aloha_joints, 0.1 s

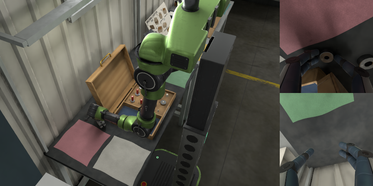R joints 40 10 87 -31 -71 -112, 451 -579 122, 17 -2 -99, 18 98 1, 64, tips 0 -41 145, 12 40 147, -12 40 147. L joints -3 0 81 34 -55 140, 483 122 20, -12 -16 -98, 83 -56 -1, 39, tips 0 29 145, 12 -27 147, -12 -27 147. Torso joints 812. Base. Camera -202 896 1357, 31 -61 -73, -89 -45 0
[-0.060, -0.001, 1.420, 0.597, -0.952, 2.448, 0.31, 0.000, 0.029, 0.145, 0.012, -0.027, 0.147, -0.012, -0.027, 0.147, 0.691, 0.172, 1.516, -0.543, -1.231, -1.953, 0.51, 0.000, -0.041, 0.145, 0.012, 0.040, 0.147, -0.012, 0.040, 0.147, 0.812, 0.000, 0.000, 0.000]

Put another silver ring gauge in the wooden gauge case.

[-0.060, -0.001, 1.420, 0.597, -0.952, 2.448, 0.23, 0.000, 0.024, 0.145, 0.012, -0.021, 0.147, -0.012, -0.021, 0.147, 0.691, 0.172, 1.516, -0.543, -1.231, -1.953, 0.51, 0.000, -0.041, 0.145, 0.012, 0.041, 0.147, -0.012, 0.040, 0.147, 0.812, 0.000, 0.000, 0.000]
